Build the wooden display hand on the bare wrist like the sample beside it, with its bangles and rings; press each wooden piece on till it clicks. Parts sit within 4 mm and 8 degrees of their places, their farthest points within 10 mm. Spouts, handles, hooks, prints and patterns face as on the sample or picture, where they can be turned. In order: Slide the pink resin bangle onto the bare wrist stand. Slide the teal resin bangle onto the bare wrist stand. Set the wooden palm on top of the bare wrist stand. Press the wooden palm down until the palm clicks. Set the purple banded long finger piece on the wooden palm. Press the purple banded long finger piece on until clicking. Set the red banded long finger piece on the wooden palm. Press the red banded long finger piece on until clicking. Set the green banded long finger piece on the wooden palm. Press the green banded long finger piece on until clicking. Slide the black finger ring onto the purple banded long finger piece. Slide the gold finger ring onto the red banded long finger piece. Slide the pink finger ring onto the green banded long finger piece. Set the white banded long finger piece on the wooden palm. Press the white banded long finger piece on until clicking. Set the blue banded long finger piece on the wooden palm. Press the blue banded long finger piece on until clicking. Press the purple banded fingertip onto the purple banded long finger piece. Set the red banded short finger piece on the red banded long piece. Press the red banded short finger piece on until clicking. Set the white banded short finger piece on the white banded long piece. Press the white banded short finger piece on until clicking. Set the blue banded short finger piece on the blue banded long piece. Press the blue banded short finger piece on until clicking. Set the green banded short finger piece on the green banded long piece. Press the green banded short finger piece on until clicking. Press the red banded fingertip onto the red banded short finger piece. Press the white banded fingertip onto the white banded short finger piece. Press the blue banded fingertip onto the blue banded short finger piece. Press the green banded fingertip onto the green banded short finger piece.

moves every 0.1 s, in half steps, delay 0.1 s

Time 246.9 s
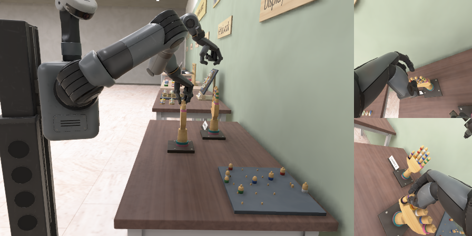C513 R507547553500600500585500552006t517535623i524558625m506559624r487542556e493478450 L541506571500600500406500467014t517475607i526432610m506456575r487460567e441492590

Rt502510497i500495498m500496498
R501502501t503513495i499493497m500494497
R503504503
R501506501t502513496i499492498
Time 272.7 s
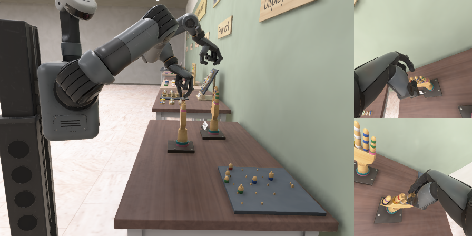C513 R509537540500600501593500464007t516534624i524558625m506556625r486543557e486473458 L541506571500600500406500467014t517475607i526432610m506456575r487460567e441492590

hold
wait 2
R501504501
R501506501t504514496
R500508500
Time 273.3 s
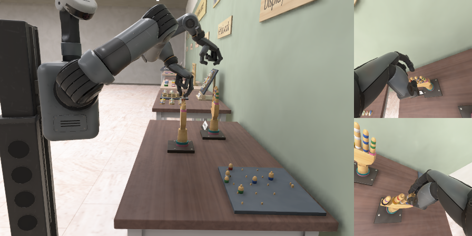C513 R509537540500600500593500464007t516534624i524558625m506556625r486543557e486473458 L541506571500600500406500467014t517475607i526432610m506456575r487460567e441492590

R500508500
R500510500
R500510500
R500508500t502510497i499493498m500497499
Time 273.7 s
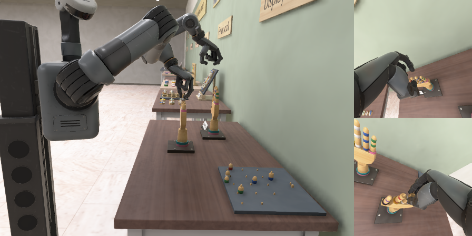C513 R509539540500600500593500464007t517533624i524558625m506556625r486543557e487474458 L541506571500600500406500467014t517475607i526432610m506456575r487460567e441492590

R500508500
R500512500t502512497
R500500500t502514496i499492497m500496498
Rt502515495i499491497
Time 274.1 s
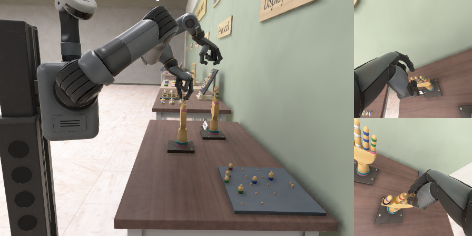C513 R509539540500600501593500464007t517533624i524558625m506556625r486543557e487474458 L541505570500600500406500467014t517475607i526432610m506456575r487460567e441492590

Rm500495498
hold
hold
hold
